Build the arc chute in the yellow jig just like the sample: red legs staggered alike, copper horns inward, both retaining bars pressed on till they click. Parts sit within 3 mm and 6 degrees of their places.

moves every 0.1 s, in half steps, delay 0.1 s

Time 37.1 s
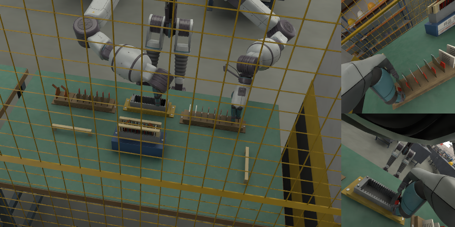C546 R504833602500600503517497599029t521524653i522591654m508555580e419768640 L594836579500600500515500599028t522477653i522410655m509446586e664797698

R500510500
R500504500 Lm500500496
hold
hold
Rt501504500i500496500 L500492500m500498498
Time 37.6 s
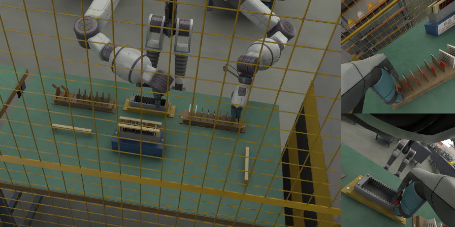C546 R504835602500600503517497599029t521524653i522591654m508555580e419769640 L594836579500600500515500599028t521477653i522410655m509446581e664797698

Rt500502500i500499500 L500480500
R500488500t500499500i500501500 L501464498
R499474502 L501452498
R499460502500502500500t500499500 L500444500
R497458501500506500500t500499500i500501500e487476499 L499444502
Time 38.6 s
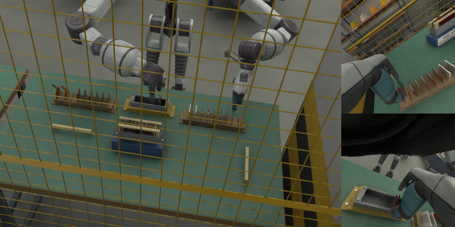C546 R499825602500600503543498590041t521516653i522599654m508555586e410766644 L591815580499600499515501599029t521477653i522410655m509444579e666790692

R443500503498580499500m500500506e392504571 L428496518
R436502504499590497500e382506588 L414500521
R430500502499598497500m500500502e379500602 L405500522
R426496502499604497500e383490613 L395498525
R427500505497604497500e393482616 L390500527
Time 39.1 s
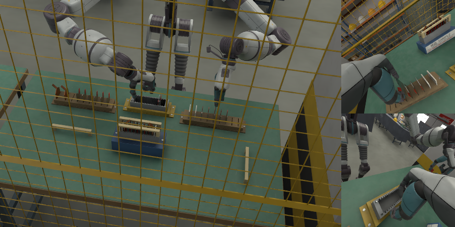C546 R483825603500600501595500531043t521514653i522601654m508554593e382766663 L569814585499600499515501599029t521477653i522410655m509444579e656799683

R434498504497596497500e410478606 L397498525
R440500504497586497500e429478590 L406500525
R445500502496582499500e444482581 L412500521502500501500
R447498502496580499500e457510580 L410500520
R447498504498580499500e471540577 L410500520
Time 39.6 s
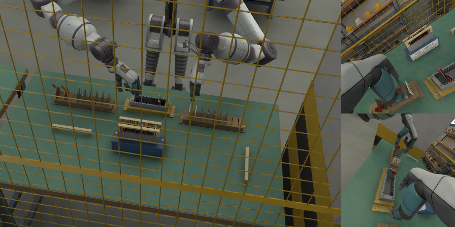C546 R466825603500600500586500450043t521514653i522601654m508554593e360761688 L542814591499600500515500599029t521477653i522410655m509444579e638810670

R443502503498582499500e478538565 L409502524500498500500
R442498500497582501500 L407498521
R445500502497580501500 L409502522
R450498501497576501500 L413498519
R452500500499570502500 L421500520e432510471
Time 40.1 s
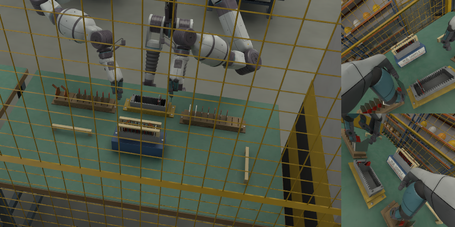C546 R451825604501600500529500404043t521514653i522601654m508554593e355767703 L517814597499600500514500599029t521477653i522410655m509444579e617817659

R459502501499560502500 L433500516
R470506501499546504500 L448502511
R480520501500532504500 L467508508
R490528498501518503500 L481516505
R496540499e505512498 L495528502499500502500
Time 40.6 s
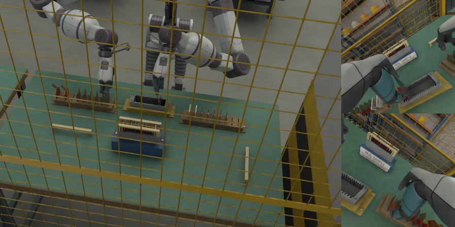C546 R443828604501600500486500401043t521514653i522601654m508554593e356772704 L503815601499600500514500599029t521477653i522410655m509444579e602820654

R500542500499502502500e502510501 L500534500
R500534500 L500530500t502493499
R499522502 L500520500
hold
hold
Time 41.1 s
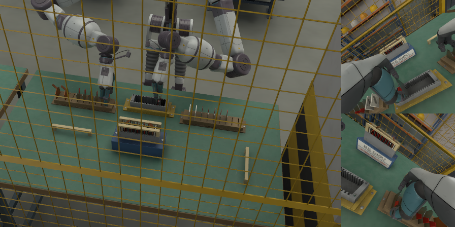C546 R442836604500600500484500401043t521514653i522601654m508554593e357775704 L502822600498600500514501599029t523477653i522410655m509444579e604823658

hold
R502502501
hold
hold
R500502500
hold
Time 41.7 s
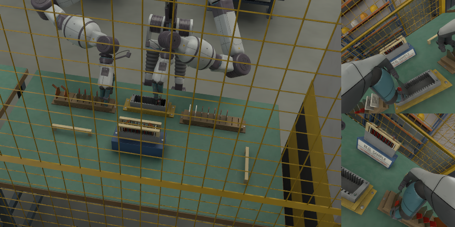C546 R443836604500600500484500401043t521514653i522601654m508554593e357775704 L502822600498600500514501599029t523477653i522410655m509444579e604823658

Lt499493499
hold
hold
hold
hold
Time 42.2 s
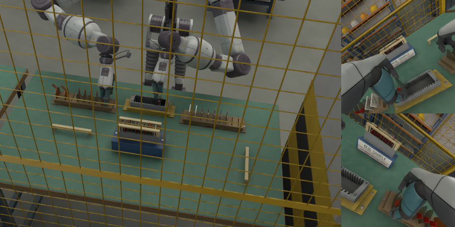C546 R443836604500600500484500401043t521514653i522601654m508554593e357775704 L502822600498600500514501599029t522477653i522410655m509444579e604823658

hold
hold
hold
R498498499
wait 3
R498500499
R496498499
R496498499
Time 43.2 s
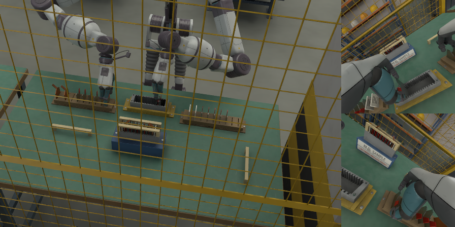C546 R442836604500600500484500401043t521514653i522601654m508554593e357775705 L503822600498600500514501599029t522477653i522410655m509444579e604823658

hold
hold
Rt500502500i500498500 L500504500
Rt500505500i500495500 L501508503
Rt500509500i500491500 L501510503
Rt500511500i500490500 L500510500
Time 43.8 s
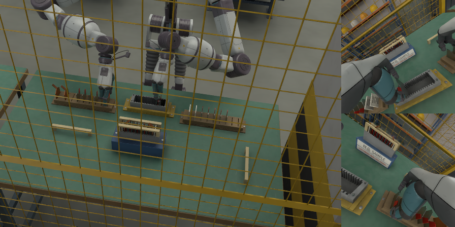C546 R442836604500600500484500401041t521516653i522599654m508554593e357775705 L503823601498600500514501599029t522477653i522410655m509444579e604823658

Rt500500499i500499500 L500512500
Rt500503500i500497500m500500498 L500514500
Rt500504499i500495499m500499496 L500518500
Rt500506499 L500522500
Rt501507499i501494499m500500496 L500526500
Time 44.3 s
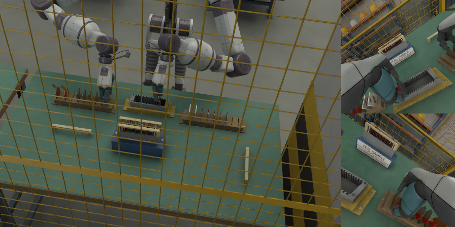C546 R442836604500600500484500401030t521523653i522592654m509554591e357774705 L503826601498600500514501599029t522477653i522410655m509444579e605824660

Rm500500496 L500528500
Rm500500496 L500528500e510502508
Rm500500496 L500524500
Rm500500496 L500516500
L500510500
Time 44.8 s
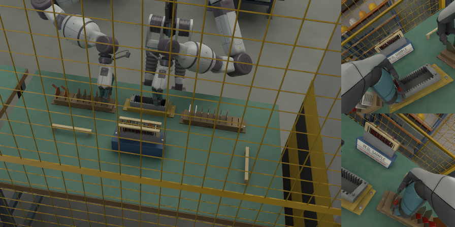C546 R442836604500600500484500401028t522524653i522591654m509554585e357775705 L503833601498600500514501599029t522477653i522410655m509444579e607825663

Rm500501497 L500504500
hold
hold
Rt500503500i500497500
Rt500501500i500500501m500499501
Rt500499500i500501500
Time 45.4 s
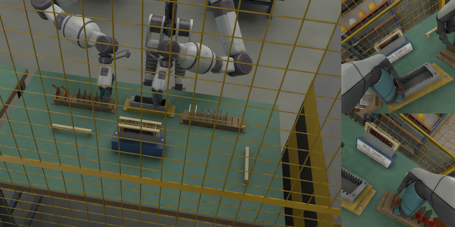C546 R442836604500600500484500401029t522523653i522591654m509555581e357775705 L503835601498600500514501599029t521477653i522411655m509444579e607826664

hold
Rt500499500i500501499
Rt500499500i500501500
Rt500495500i500505500m500500501
Rt500492500i500508500m500500506
Rt500494500m500500508
Rm500500508
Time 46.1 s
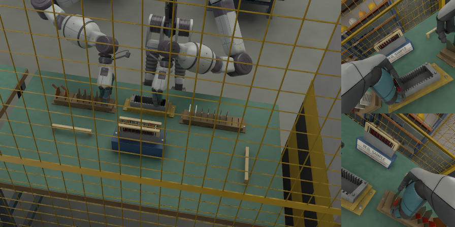C546 R442836604500600500484500401039t521517653i522598654m509554585e357775705 L503835601498600500514501599029t521477653i522411655m509444579e607826664

Rm500501505
Rm500501503
hold
R502500501500498500500m500500502
Rm500500501
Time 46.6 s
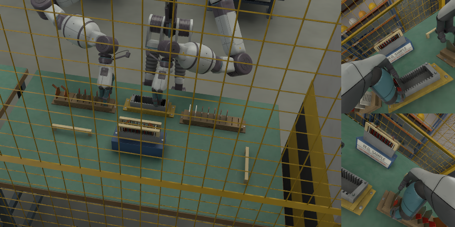C546 R442836604500600500484500401042t521515653i522600654m509555592e357775705 L503835601498600500514501599029t521477653i522411655m509444579e607826664

R502500501
hold
Lt502493499
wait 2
R502500501
R502500501501502498500
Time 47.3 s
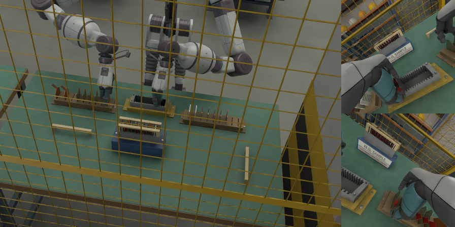C546 R442836604500600500485500401042t521515653i522600654m509554593e357775705 L503835601498600500514501599029t522477653i522411655m509444579e607826664

hold
hold
hold
Rt500504500i500496500
Rt500507500i500493500
Rt500510500i500490500
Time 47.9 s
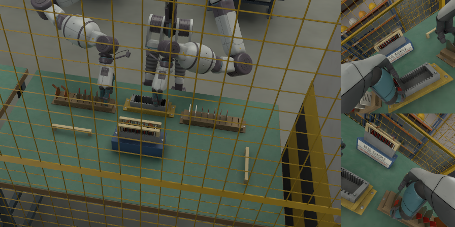C546 R442836604501600500484500401040t521517653i522599654m509554593e357775705 L503835601498600499514501599029t522477653i522411655m509444579e607826664

Rt500506501i500494501
Rt500502500i500498500m500500499 Lt500493500
Rt500504499i500496499m500499496
hold
Rt501506499i501494499m500500496
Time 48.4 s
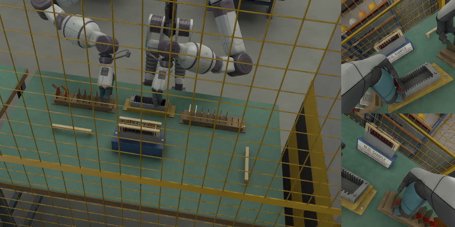C546 R442836604501600500484500401029t521523653i522592654m509554590e357775705 L503835601498600499514501599029t522477654i522411655m509444579e607826664

Rm500500496
Rm500500496
Rt500506500i500495500m500500496
Rm500500496
hold
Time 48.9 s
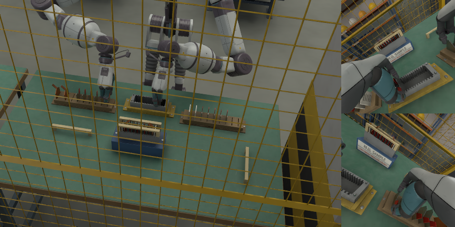C546 R442836604501600500484500401029t522524653i522591654m509554584e357775705 L503835601498600500514501599029t522477654i522411655m509444579e607826663

Rm500501497 Lt500496499i500504499
R498500499 Lt500501500i500501500
R498496499 L500494500i500499500
R498488499 L500482500t500501500
R500474500 L501468498i500499500
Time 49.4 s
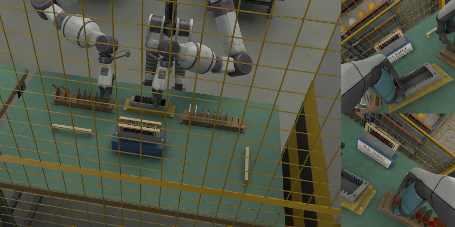C546 R442835604501600500484500401029t522524653i522592655m509555581e357775705 L503834601498600500514501599032t522479654i522409655m509444579e607826663

R500458500 L503456499t500501500i500499500
R500446500 L506462500t500505500i499495500m500500501
R500440500 L516478498t500507500i500491500m500501506
R502442501e496474490 L526492493i500491500m500500507
R503444499500498500500e496472490 L536496491t500503500m500500507
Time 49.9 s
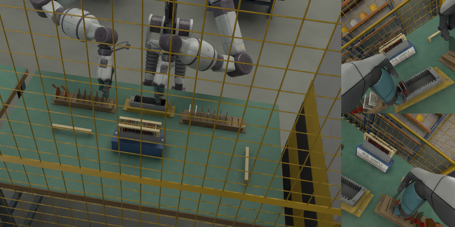C546 R442823604501600500484500401029t522524653i522592655m509555581e355771704 L505826600498600499514501599040t522484654i522403655m509445583e607824660

R507454499502488501500 L546500488m500500507
R515466500502476501500 L553500487m500501506
R524480499500462500500 L562502486e557480519
R532494500500450500500 L567500484501500498500e563476521
R541500499501436498500 L574500482t499499500m500500501e564474524
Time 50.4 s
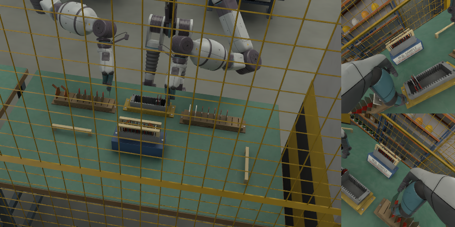C546 R446813604500600500506500400029t522524653i522592655m509555581e354765703 L519825597498600500514501599043t522486654i522399655m509446592e618821664

R548502498501424498500 L577500481
R553500498501418498500 L578502482
R553498498501416498500 L575500480
R553500498501416496500 L572500482
R555502498501414496500 L569500483
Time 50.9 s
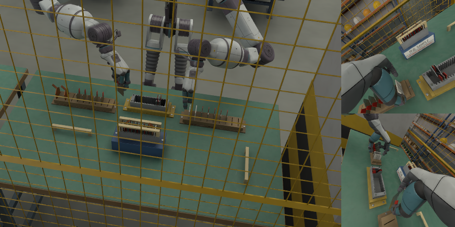C546 R459813604499600500570501429029t522524653i522592655m509555581e356763699 L539825592499600500514500599042t521485654i522399655m509446593e635814671

R555502496501414496500 L569500483
R560500496503408499500e557516413 L572502482
R564502496504400500500e574516396 L577500479
R570502498504396500500e591516388 L579500480500500500500
R572500499504396501500e605512385 L579502480
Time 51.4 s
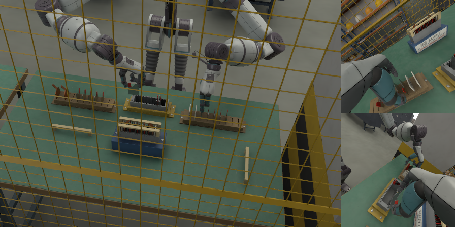C546 R475814603501600501600499507029t522524653i522592655m509555581e368767679 L559825587499600500514500599042t521485654i522399655m509446593e649806680

R570498498502398501500e614504388 L576502483
R565500498503402503500e616498398 L571498483500500500500
R561502499503408503500e614492410 L564500485
R555502498503418503500e606488424 L556500488
R546500499501428503500e589472439 L548500489
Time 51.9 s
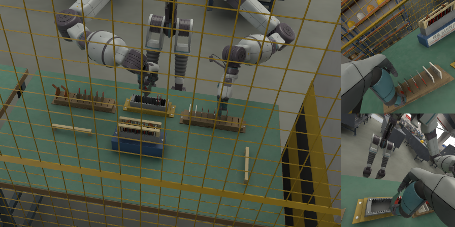C546 R492813603500600502556499583029t522524653i522592655m509555581e396768652 L578826582500600500514500599042t521485654i522399655m509446593e661795688

R539498500500440504500e570450449 L539500490
R530502501500456504500e551444458 L528506494
R519510501501472503500e534462475 L519516497
R509518499500484500500e519476486 L510528497
R503526499e507476492 L503536499
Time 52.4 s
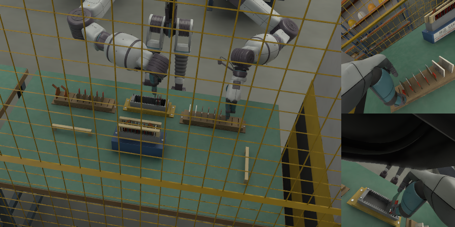C546 R500815603498600502517498599029t522524653i522592655m509555581e413758640 L587828580500600500514500599042t521485654i522399655m509446593e665791692

R500534500e502486494 L497540501501500498500
R500526500e501496498 L498530499
R500516500 L500520500
L502508501
R499502502
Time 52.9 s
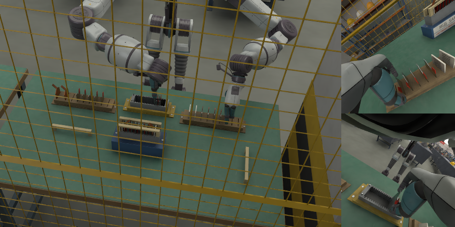C546 R500821603498600502516499599029t522524653i522592655m509555581e414756639 L586836580500600500514499599042t521485654i522399655m509446593e665794693

hold
R500500500
R501500498 Lt500497500i499503500
R499504497 Lt500494500i499507500
R498506499 Lt500490500i500510500
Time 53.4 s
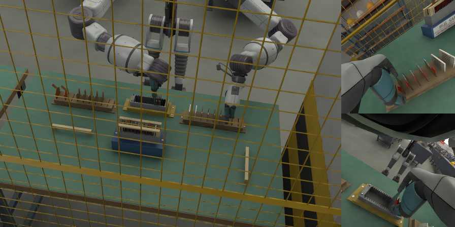C546 R500821603498600501516499599029t522524653i522592655m509555581e414756639 L587836580500600500514500599040t521484654i521400655m509446593e665794694

R500508500 Lt500489500i501511500
R500510500 Lt500491500i501506500
R500512500 Lt500501499i500502499
R500514500 Lt501498499i501506499m500500499
R501520498 Lt501496499i501508499m500501496
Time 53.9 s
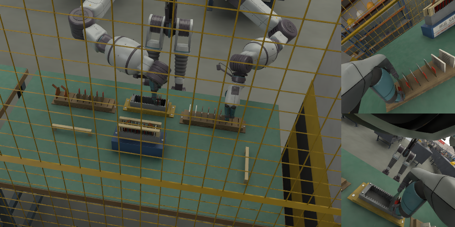C546 R500824603498600502516499599029t522524653i522592655m509555581e414757639 L587836580500600500514500599029t521477654i522408655m509446593e665794694

R503526499 Lt501494499
R502528501 Lt500493499i501507499m500500496
R500528500 Lm500500496
R500524500 Lm500500496
R499518502e503502499 Lm500500496
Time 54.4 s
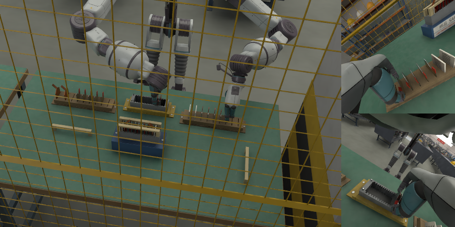C546 R500831602498600502516499599029t522524653i522592655m509555581e415761640 L587836580500600500514500599028t522477653i522410655m509446587e665794694

R499514502
R500508500 Lm500500496
hold
hold
Lt500495499i500505499m500499499
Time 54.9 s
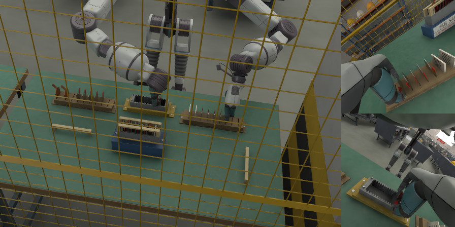C546 R500834603498600502516499599029t522524653i522592655m509555581e416762640 L587836580500600500514500599028t522477653i522410655m509446581e665794694

Lt500498500i500502500m500500501
L500500500t500501500i500499500
hold
Lt500501500i500499500
Lt500501500i500499500
Lt500503500i500497500
Lt500506500i500492500m500500503
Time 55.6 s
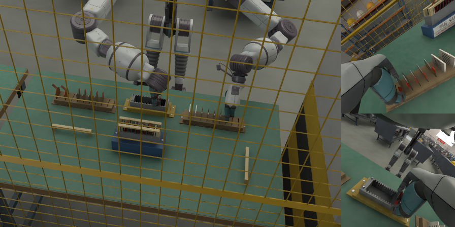C546 R500834603498600501516499599029t522524653i522592655m509555581e415762640 L587836580500600500514500599031t521478653i522407655m509446582e665794694

Lt500507500i500492500m500500507
Lt500505500m500500508
Lm500500507
hold
Lm500499502
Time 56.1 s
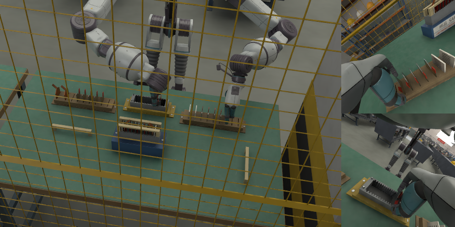C546 R500834603498600501516499599029t522524653i522592655m509555581e415762640 L587836580500600500514500599042t521485653i522399655m509446591e665794694

Lm500499501
L499500497499502502500
Lm500500501
L500500500
hold
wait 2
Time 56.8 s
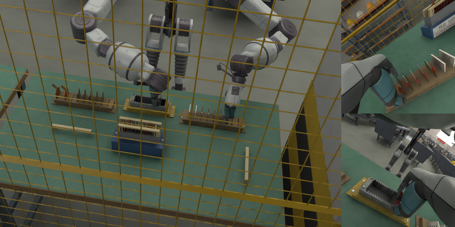C546 R500834603498600501516499599029t522524653i522592655m509555581e415762640 L586836580500600500515500599042t521486653i522399655m509446593e665794694

L499500502
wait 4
Lt500496500i500503500
Lt500493500i500507500
Lt500490500i500510500
Lt500489500i501511500
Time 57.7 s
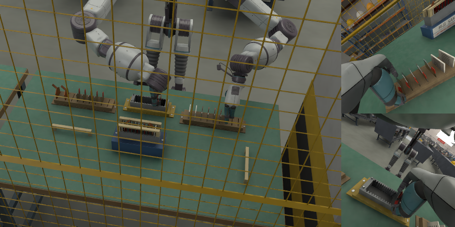C546 R500834603498600501516499599029t522524653i522592655m509555581e415762640 L586836580500600500515500599038t521483653i522402655m509446593e665794694

Lt500498500i500503500m500500499
Lt500495499i500505499m500500496
Li500505499
Lt501493499i501507499m500500496
Lm500500496
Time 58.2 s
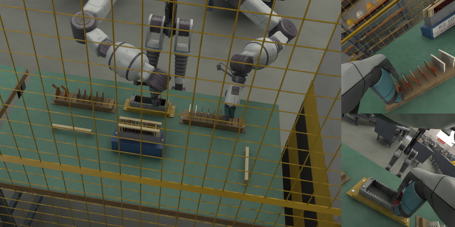C546 R500834603498600501516499599029t522524653i522592655m509555581e415762640 L586836580500600500515500599028t521476653i522409655m509446590e665794694

Li501507499m500500496
Lm500500496
Lm500500496
hold
Lt500497500i500503500m500500499
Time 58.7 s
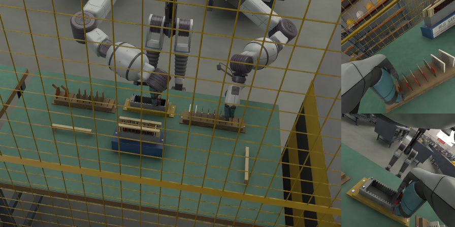C546 R500834603498600501516499599029t522524653i522592655m509555581e415762640 L586836580500600500515500599028t521476653i522409655m509445584e665794694

Lt500499500i500500501m500500502
Lt500501500i500499500
hold
Lt500501500i500499499
Lt500501500
Lt500505500i499495500m500500501
Lt500509500i499492500m500500504
Lt500507500m500500506
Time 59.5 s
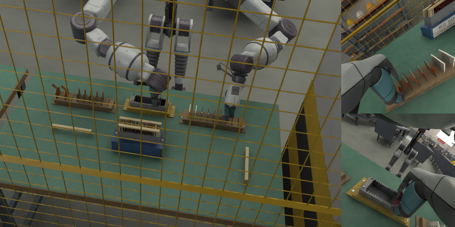C546 R500834603498600501516499599029t522524653i522592655m509555581e415762640 L586836580500600500515500599032t521479653i522406654m509445585e665794694

Lt500503500m500500506
hold
Lm500500502
hold
L500500500501498498500m500500501
hold
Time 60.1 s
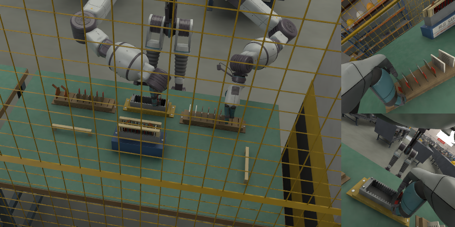C546 R500834603498600501516499599029t522524653i522592655m509555581e415762640 L586836580500600500515500599042t521485653i521400654m509446592e665794694

hold
L501500498
hold
Rt499505499i501494499m500501499
hold
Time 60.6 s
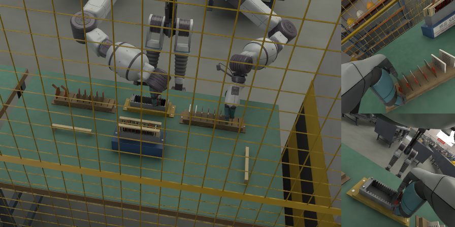C546 R500834603498600501516499599029t522524653i522592655m509555581e415762640 L586836580500600500514500599042t521485653i521400654m509446593e664794693

hold
L499500502
L497498503497500501500
hold
L500500500500500500500
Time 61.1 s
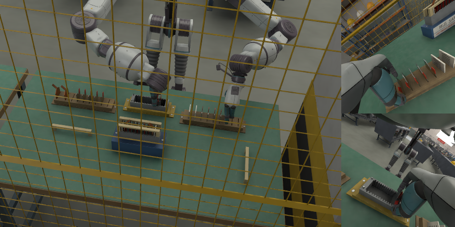C546 R500834603498600502516499599029t521524653i522591654m509556580e415762640 L586836580500600500514500599042t521485653i521400654m509446593e665794694

hold
hold
hold
Lt500496500i500504500
Lt500493500i501507500
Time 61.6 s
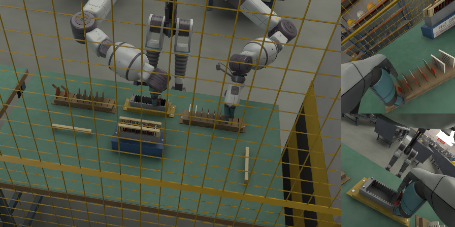C546 R500834603498600502516499599029t521524653i522591654m509556580e415762640 L586836580500600500514500599042t521485653i521400654m509446593e664794694

Lt500490500i501510500
Lt500489500i501506500
Lt500498500m500500499
Lt501496499i501505499m500500496
Lt501497499i501506499
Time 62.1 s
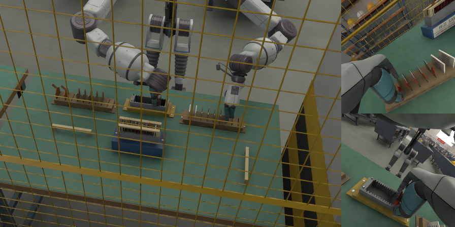C546 R500834603498600501516499599029t521524653i522591654m509556580e415762640 L586836580500600500514500599029t521476654i522407655m509446593e664794694

Lt501495499i501507499m500500496
Rt501506499 Lm500500496
Lm500500496
Lt500495500m500500496
Lm500500496
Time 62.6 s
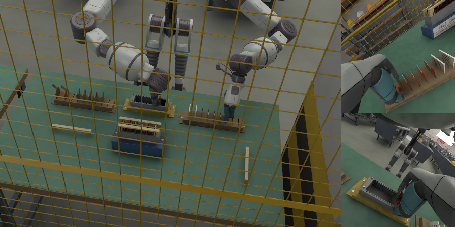C546 R500834603498600502516499599029t521524653i522591654m509556580e415762640 L586836580500600500514500599028t522476653i522409654m509446586e664794694

hold
Lt500494499m500500497
Rt500504500i500496500
Rt500501500i500499500 L502500501m500499498
R500498500t500499500i500501500 L503498499
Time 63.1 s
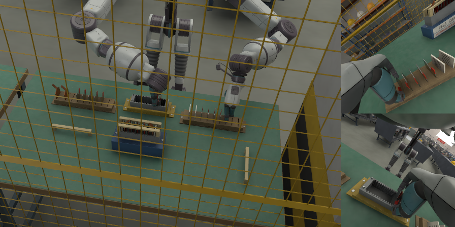C546 R500834603498600502516499599030t521524653i522591655m509556580e415762640 L586836580500600500514500599028t521476653i522409654m509445581e664794694

R500486500 L503490499
R500474500t500499500i500501500 L502480501
R498462499500502500500t500499500i500501500 L500466500e507480492
R496460500500506500500t500497500i500503500 L500456500
R487470501500518500500t500494500i500507500m500499504 L500444500
